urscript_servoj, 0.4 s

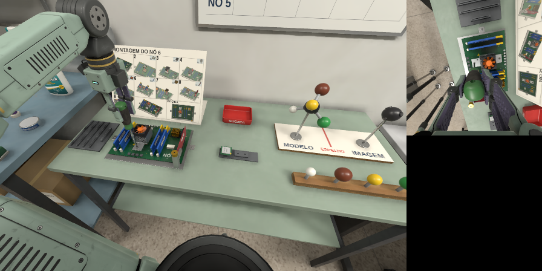R joints -89 112 77 92 68 101 -86, 619 319 195, 0 0 -100, 98 -20 0, 32. Torso joints 598. Base. Head 9 46. Camera 235 12 529, 69 10 -72, 15 -99 0
servoj([-1.5511, 1.9540, 1.3520, 1.5979, 1.1786, 1.7627, -1.5002])
rq_move(187)
set_torso([0.598])
set_base([0.000, 0.000, 0.0000])
set_head([0.1510, 0.7996])

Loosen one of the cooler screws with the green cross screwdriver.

servoj([-1.5480, 1.9647, 1.3719, 1.5964, 1.1692, 1.7474, -2.4739])
rq_move(206)
set_base([0.000, 0.000, 0.0001])
